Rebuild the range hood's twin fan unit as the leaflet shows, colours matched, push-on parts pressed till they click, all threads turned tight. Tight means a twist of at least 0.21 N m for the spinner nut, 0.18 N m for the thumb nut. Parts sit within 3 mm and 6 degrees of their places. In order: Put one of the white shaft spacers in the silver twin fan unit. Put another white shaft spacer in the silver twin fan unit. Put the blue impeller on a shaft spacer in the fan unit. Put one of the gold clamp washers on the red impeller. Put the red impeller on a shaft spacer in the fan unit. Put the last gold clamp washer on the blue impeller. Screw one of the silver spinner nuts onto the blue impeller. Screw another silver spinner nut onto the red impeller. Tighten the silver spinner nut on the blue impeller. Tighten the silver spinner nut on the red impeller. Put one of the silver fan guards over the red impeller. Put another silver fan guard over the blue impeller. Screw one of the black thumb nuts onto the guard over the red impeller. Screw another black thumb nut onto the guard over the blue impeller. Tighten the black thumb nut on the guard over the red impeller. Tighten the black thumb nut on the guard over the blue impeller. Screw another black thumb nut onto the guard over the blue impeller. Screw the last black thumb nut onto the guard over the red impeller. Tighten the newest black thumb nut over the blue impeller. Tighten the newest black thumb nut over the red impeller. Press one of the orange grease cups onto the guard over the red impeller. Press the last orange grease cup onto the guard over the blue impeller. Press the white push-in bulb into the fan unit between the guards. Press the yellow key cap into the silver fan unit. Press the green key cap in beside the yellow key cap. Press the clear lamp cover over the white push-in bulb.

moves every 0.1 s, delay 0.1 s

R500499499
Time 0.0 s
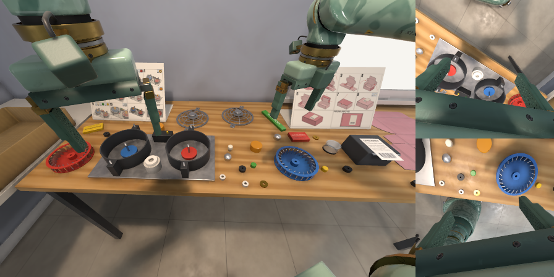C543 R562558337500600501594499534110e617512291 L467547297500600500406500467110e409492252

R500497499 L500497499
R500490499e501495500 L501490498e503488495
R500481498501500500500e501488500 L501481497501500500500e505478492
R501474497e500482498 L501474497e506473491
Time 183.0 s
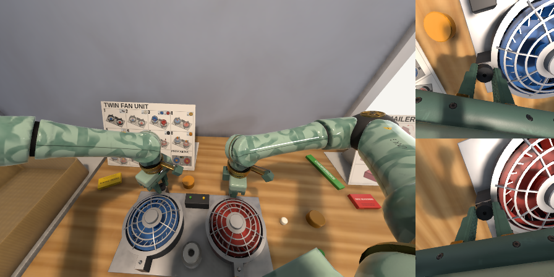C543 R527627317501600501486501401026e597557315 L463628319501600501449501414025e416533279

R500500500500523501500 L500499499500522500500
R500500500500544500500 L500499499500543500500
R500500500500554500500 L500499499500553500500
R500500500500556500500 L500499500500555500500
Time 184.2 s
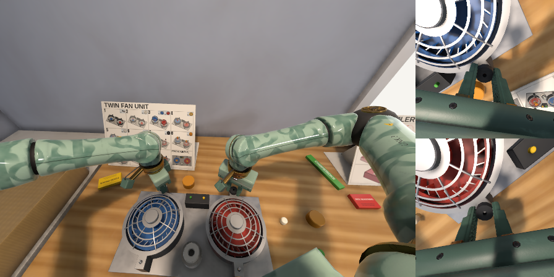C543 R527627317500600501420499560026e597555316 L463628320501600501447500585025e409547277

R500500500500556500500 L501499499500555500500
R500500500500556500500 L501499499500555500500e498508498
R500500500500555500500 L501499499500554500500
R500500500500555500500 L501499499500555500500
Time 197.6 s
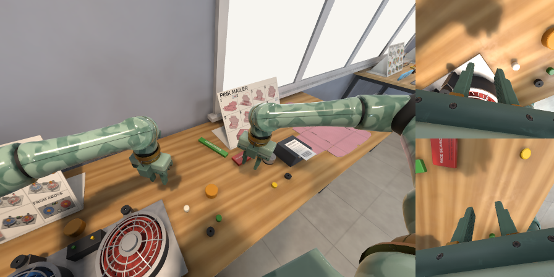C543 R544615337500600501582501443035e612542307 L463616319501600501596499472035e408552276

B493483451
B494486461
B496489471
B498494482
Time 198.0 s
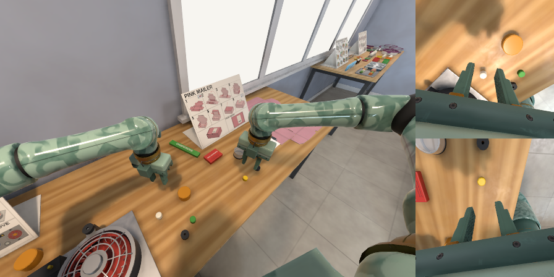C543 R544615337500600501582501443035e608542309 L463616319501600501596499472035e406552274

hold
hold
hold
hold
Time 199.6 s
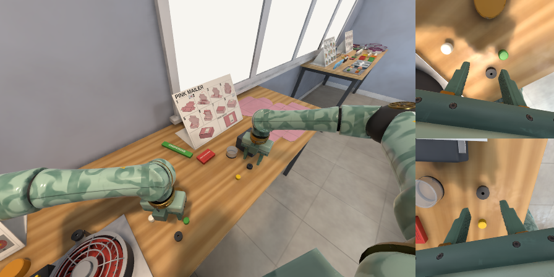C543 R553632355500600500583500445050e604550312 L476630293501600501599499489050e407560273

R501501502 L508507484500497499500
L503503493
L501501497
hold
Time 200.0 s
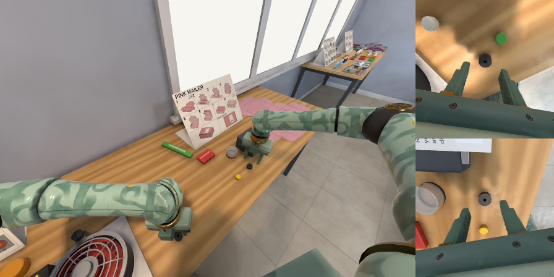C543 R554633357500600500584500445050e604551312 L480634285502600501600498494050e409563273

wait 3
L500500500
hold
L501500500
hold
hold
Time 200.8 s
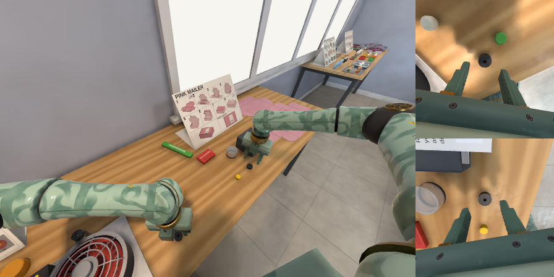C543 R554633357500600501584500445050e604551312 L480634285502600500600498494050e409563273

hold
L500506499500500501500
L500513499
L500521499
L500525499
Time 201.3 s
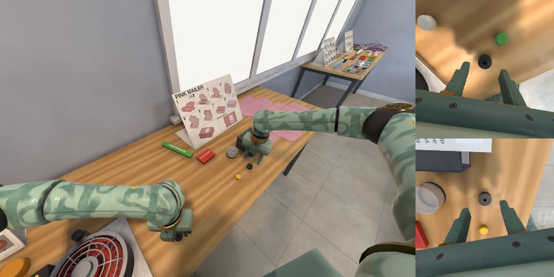C543 R554633357500600501584500445050e604551312 L481638285501600500600499494050e410566273

L500521499
L500513500
L500508500
L500506500
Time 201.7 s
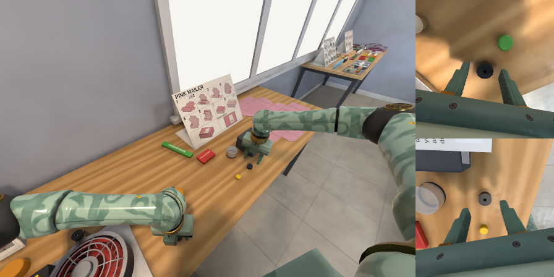C543 R554633357500600501584500445050e604551312 L481646285501600500600499494050e411571271

hold
hold
hold
L500500499500500500460
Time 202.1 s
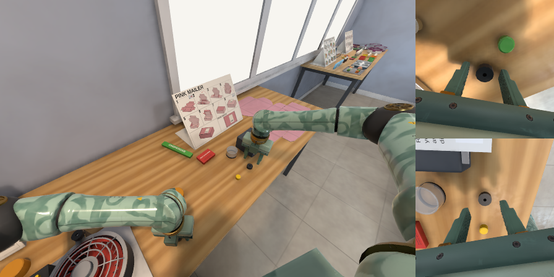C543 R554633357500600501584500445050e604551312 L481647285501600500600499494050e411572271

L500500499500500500460
L500500500500500500460
L500499500500500500490
L500499500500500500490
L500500499500500500490
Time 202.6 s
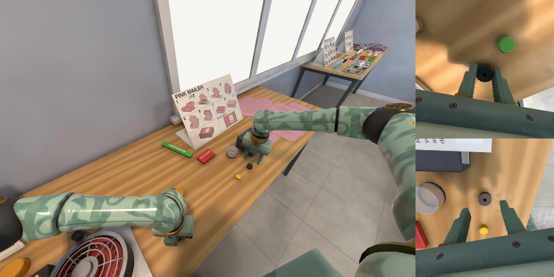C543 R554633357500600501584500445050e604551312 L481647285501600500600499494026e411572271

hold
hold
L500499500
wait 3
L500491499
L500482499
L500481500500497500500
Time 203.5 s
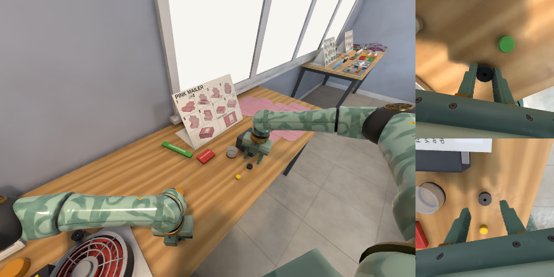C543 R554633357500600501584500445050e604551312 L481646285501600500600499494026e411571271

L500484500500493500500
L500487500500480500500
L500489500500466500500
L501489500500456500500e500492503
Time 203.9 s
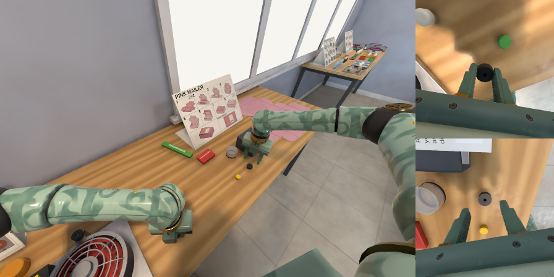C543 R554633357500600501584500445050e604551312 L480639285502600500600498508026e410566273

L501489499500452500500e500492503
L500489499500451500500e500489503
L500489500500451500500e500487504
L500488500500451500500e501487504
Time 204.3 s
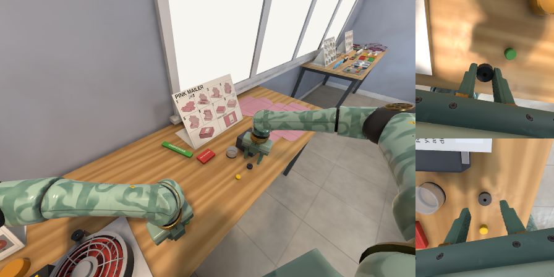C543 R554633357500600501583500445050e604551312 L481634285502600501566499576026e410560275

L500489500500452500500
L500488500500451500500
L500489499500451500500
L500489499500451500500
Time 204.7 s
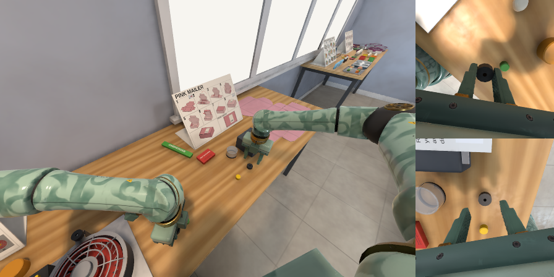C543 R554633357500600501584500445050e604551312 L481629285501600501509499600026e410555276

L500489499500451500500
L500488500500451500500e501485502
L500488499500451500500
L500488499500451500500
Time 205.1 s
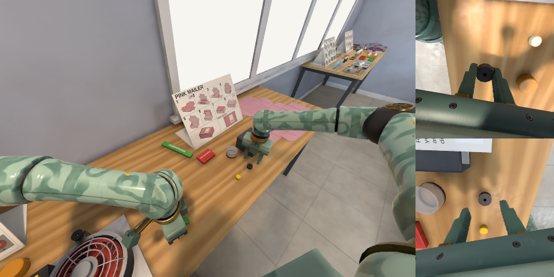C543 R554633357500600501584500445050e604551312 L480624285501600500433500575026e411547277

L501489500500451499500
L500489500500452499500
L500489500500452500500e503482501
L500489499500453500500e502483500
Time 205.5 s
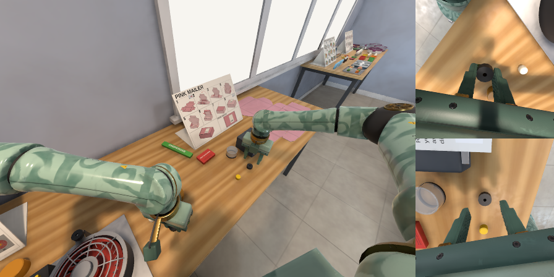C543 R554633357500600500584500445050e604551312 L480620285501600500401501512026e412538278

L500490499500457500500e503484500
L500492499500468500500
L500495500500480500500
L500497500500491500500
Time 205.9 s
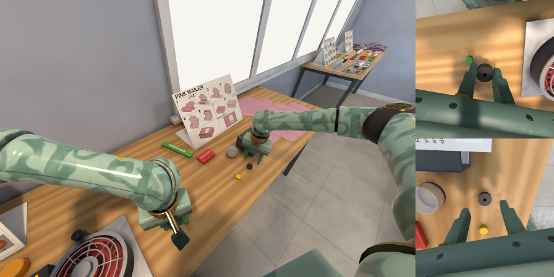C543 R554633357500600501584500445050e604551312 L480616285501600500409501458026e413533278

L500499500500497500500
hold
hold
R501506499
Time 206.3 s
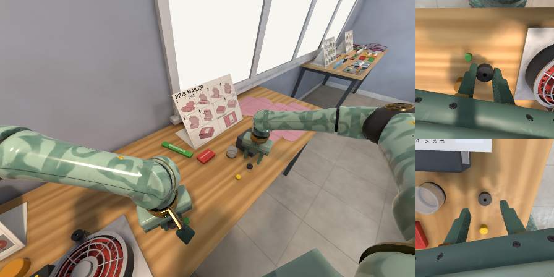C543 R554633357500600501584500445050e604551312 L480616285501600500412501453026e413532278

R501513499
R500521499
R500525500500499500500
R500522499
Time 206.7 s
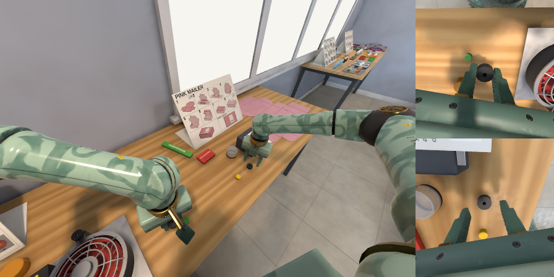C543 R554638357500600500583500445050e602553313 L480616285501600500412501453026e413532278

R500514499
R500508500
R500505500
R500502500
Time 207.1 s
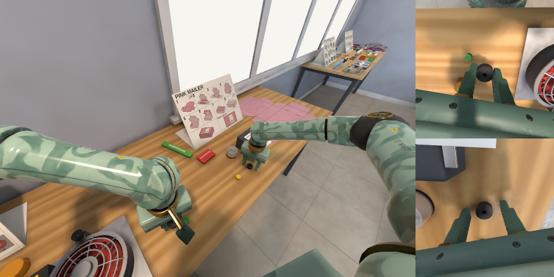C543 R554646357500600500584500446050e600557313 L480616285501600500412501453026e413532278

hold
R500500499500500500460
R500500499500500500460
R500499500500500500461
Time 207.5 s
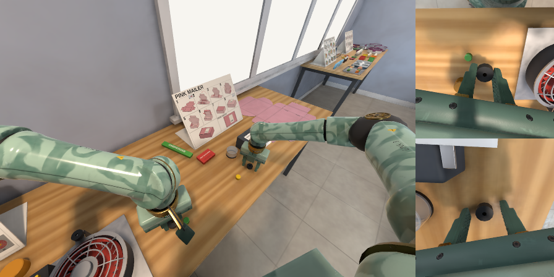C543 R554646357500600500584500446039e600557313 L480616285501600500412501453026e413532278

R500499500
hold
hold
R500491500
R500480499
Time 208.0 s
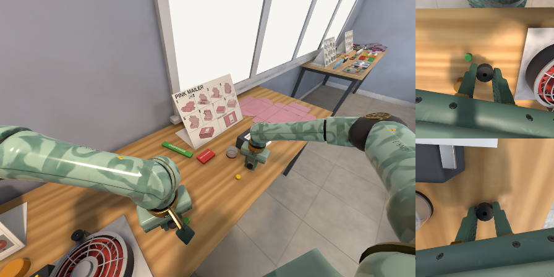C543 R554646357500600500584500446026e600557313 L480616285501600500412501453026e413532278

R500464499500498500500 L500499499
R499454497500493500500e510477497
R496454493499480500500
R493461489499466500500
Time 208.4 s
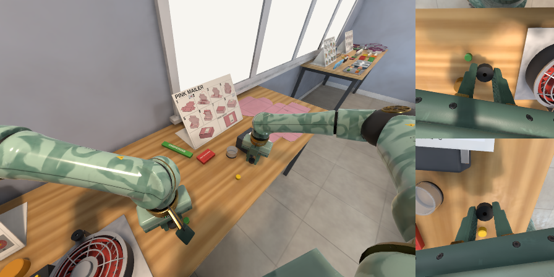C543 R554630357500600501588501453026e605548311 L480616285501600500412501453026e413532278

R492474487500458499500
R492486485500454499500
R492493485499453500500
R492494485499453500500
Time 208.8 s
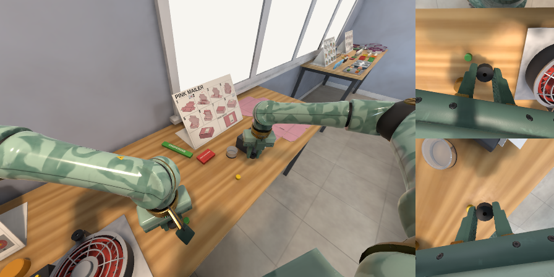C543 R551621352500600501600500504026e607547310 L480616285501600500412501453026e413532278

R491494485500454500500
R491495485500454500500
R492495485500453500500
R492495485500453500500e500498500
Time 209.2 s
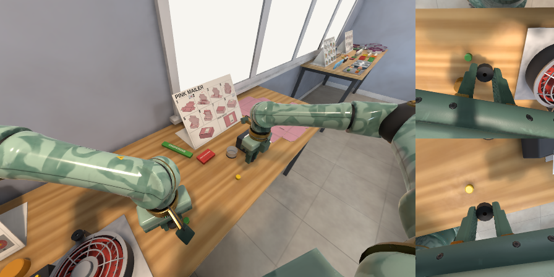C543 R547619345500600501568499574026e608548309 L480616285501600500412501453026e413532278

R492495486500454500500
R491494486500454500500
R491494485500454500500
R491494485500454500500
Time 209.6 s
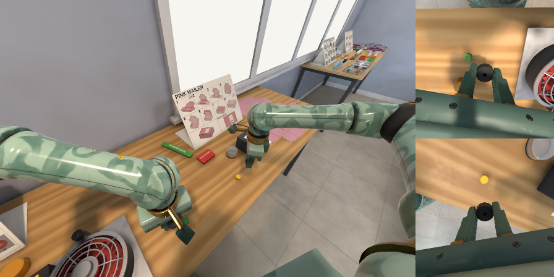C543 R543616339500600501505499600026e608548310 L480616285501600500412501453026e413532278

R492495485500454500500
R492495485500453500500
R492495485500453500500
R491495485500454500500
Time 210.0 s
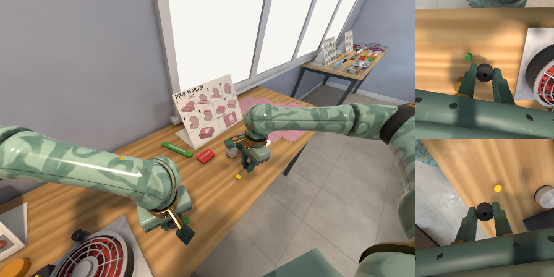C543 R540614333500600501440499580026e607549310 L480616285501600500412501453026e413532278

R491495485500454500500
R491494486500454500500
R492494486500454500500
R492495485500453500500
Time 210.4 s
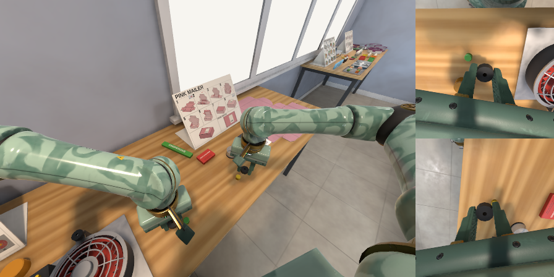C543 R536612327500600501403500524026e606551311 L480616285501600500412501453026e413532278

R492495485500453500500e496501503
R492494485500454500500e495499504
R491494485500454500500
R491495485500454500500
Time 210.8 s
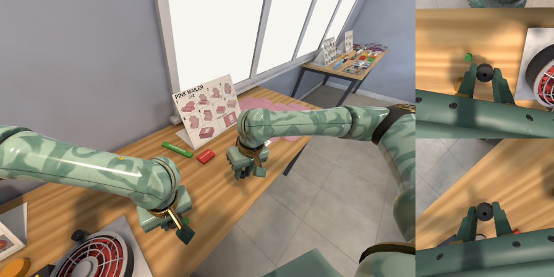C543 R532610321500600502410501456026e603551312 L480616285501600500412501453026e413532278

R492495486500453500500
R492496486499454500500
R493504488499461500500
R494512490500469500500
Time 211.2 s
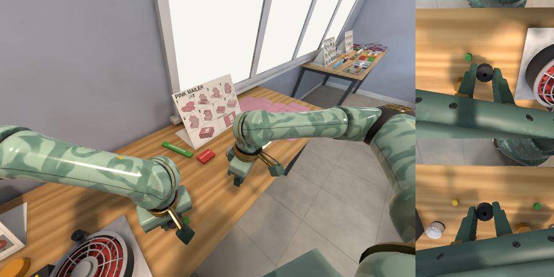C543 R529608316500600501451501413026e601552314 L480616285501600500412501453026e413532278

R497515494500481501500
R499513497500493501500
R500508499
hold
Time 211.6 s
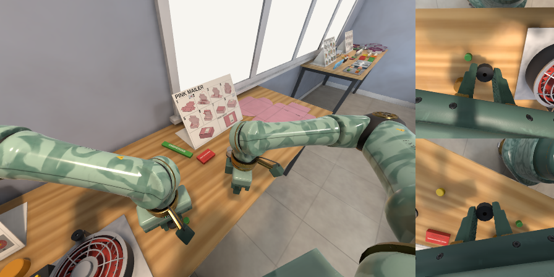C543 R527614313500600501479501402026e600557314 L480616285501600500412501453026e413532278

hold
hold
B499502502
B496507507
B492515514
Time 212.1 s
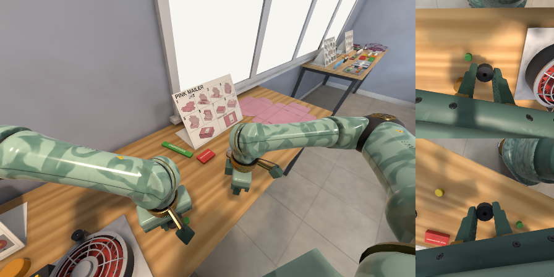C543 R527615313499600501479501402026e599558313 L480616285501600500412501453026e413532278

R498499498501499499500 B488523523
B484530530
B480535536
B477540541
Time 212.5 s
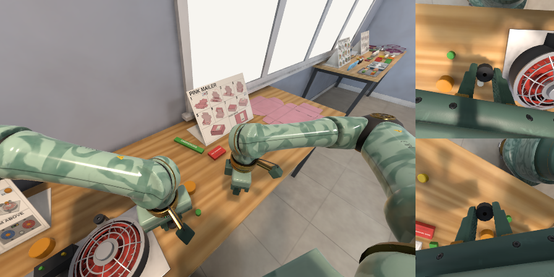C543 R527615313500600501480501402026e596558313 L480616285501600500412501453026e410532274

B475544545
B474546547
B474547548
B474546546
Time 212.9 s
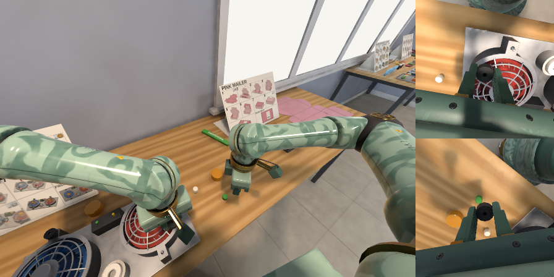C543 R527615313500600502480502402026e599558314 L480616285501600500412501453026e413532278

B475544544
B477540541
B481535536
B485528529
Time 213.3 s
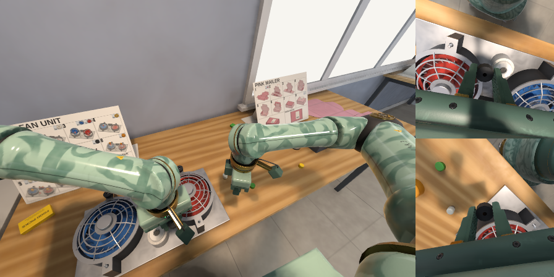C542 R527614313500600502480502402026e597558314 L481616285501600500412501453026e411532276

B488521521
B492514514
hold
hold
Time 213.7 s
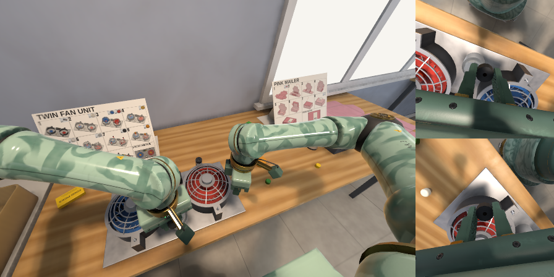C542 R527614313500600502480502402026e599558314 L481616285501600500412501453026e413532278

hold
hold
hold
hold
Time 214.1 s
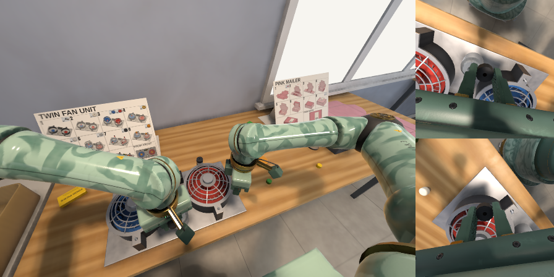C543 R527615313500600502480502402026e599558314 L480616285501600500412501453026e413532278

hold
R496502497500493500500 L492502498500497500500
R490504492500484500500 L481504495500493500500
R482508486500472500500 L465508492500487500500
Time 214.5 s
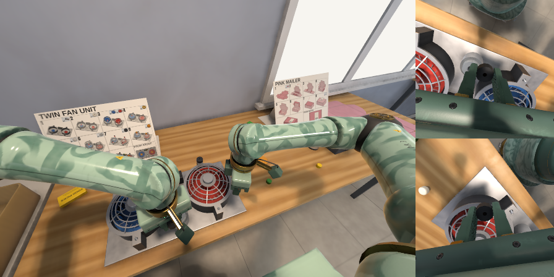C543 R526615312500600502487502401026e597559315 L478616284501600500413501451026e409532276

R477512482500463500500 L454512490500482500500
R476513482500461500500 L452512490500482500500
R478511484500465501500 L458511490500484500500
R485507488500475501500 L470507493500489501500
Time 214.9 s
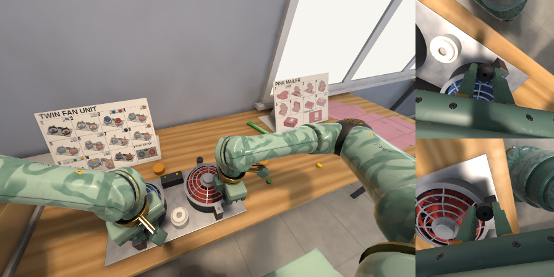C543 R517620306500600501538501407026e587566318 L460621281502600500427501431026e394534265

R491504492500484500500 L482504496500493501500
R497502496500493500500 L492502498
L498501499500499500500
hold
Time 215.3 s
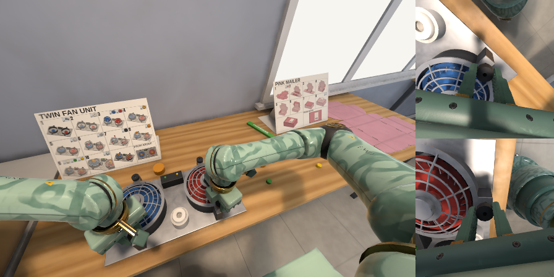C543 R513622303500600501556501417026e584568318 L453623279501600500434501425026e390535261

R500499500500500500500
hold
R499502500 L500502500
R499506500 L499505500
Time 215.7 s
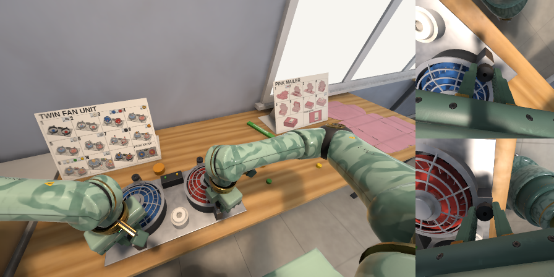C543 R513622303500600501556501417026e584568318 L453623280501600500434501425026e390535261

R499507499 L499506500
R500505499 L499505500
R500504499 L500505500
R500503500 L500504500
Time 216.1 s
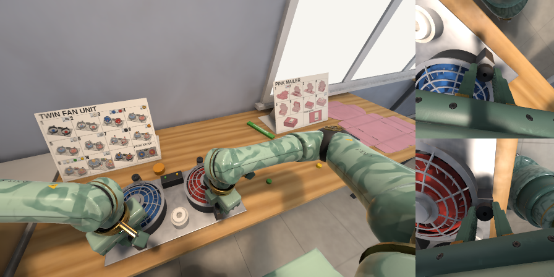C543 R513625303500600501556501417026e583569317 L453625280501600500434501425026e390536262

R500502500
L500500500
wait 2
R500501499 L500501499
R500503499 L500503499
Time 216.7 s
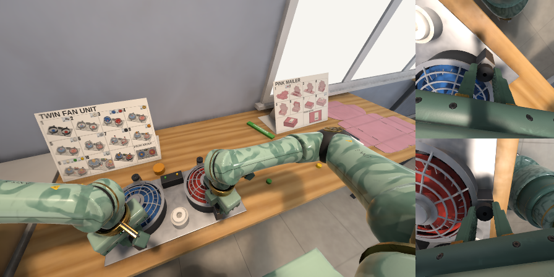C543 R513626303500600501556501417026e583570317 L453626280501600500434501425026e390537262

R500504500 L500504500
R500504500500504500500 L501504500500504499500
R500502500500524500500 L501502500500524500500
R500501500500546500500 L501502500500545500500
